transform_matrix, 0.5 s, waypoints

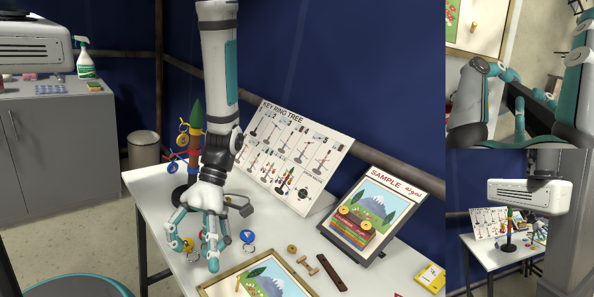R 271 -366 845, -53 -31 -79, -70 68 20, 44, tips 0 -30 132, 113 -37 129, 17 24 133, -18 24 133, -113 -36 129. Base. Camera 35 -673 1291, 62 64 -45, 76 -64 11
matrix: -0.479 -0.701 -0.528 0.271 -0.658 0.685 -0.313 -0.366 0.581 0.198 -0.790 0.845; gripper: 0.044; thumb: 0.000 -0.030 0.132; index: 0.113 -0.037 0.129; middle: 0.017 0.024 0.133; ring: -0.018 0.024 0.133; little: -0.113 -0.036 0.129
base: 0.000 0.000 0.000

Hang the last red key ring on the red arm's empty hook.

matrix: -0.062 -0.889 -0.454 0.274 -0.893 0.253 -0.372 -0.357 0.446 0.382 -0.810 0.854; gripper: 0.050; thumb: 0.000 -0.033 0.133; middle: 0.019 0.027 0.134; ring: -0.020 0.027 0.133; little: -0.112 -0.036 0.130
